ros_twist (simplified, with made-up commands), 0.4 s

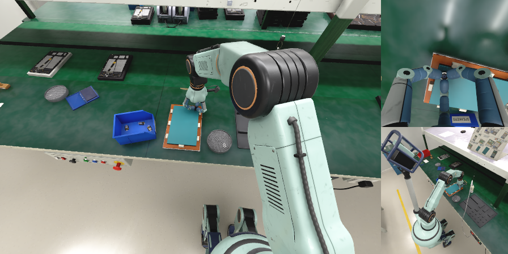R 536 231 31, 0 0 -100, -97 26 0, 12, tips 0 -14 132, 12 6 132, -12 6 132. Base. Head 5 58. Camera 50 216 636, 53 5 -85, 9 -100 0

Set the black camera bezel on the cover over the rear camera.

twist: {linear: {x: -0.002, y: -0.003, z: -0.008}, angular: {x: 0.00, y: 0.00, z: 0.00}}
gripper: {position: 0.000}
thumb: {thumb_x: 0.000, thumb_y: 0.000, thumb_z: 0.000}
index: {index_x: 0.000, index_y: 0.000, index_z: 0.000}
middle: {middle_x: 0.000, middle_y: 0.000, middle_z: 0.000}
cmd_vel: {linear: {x: 0.000, y: 0.000}, angular: {z: 0.000}}
head: {pan: 0.00, tilt: 0.00}
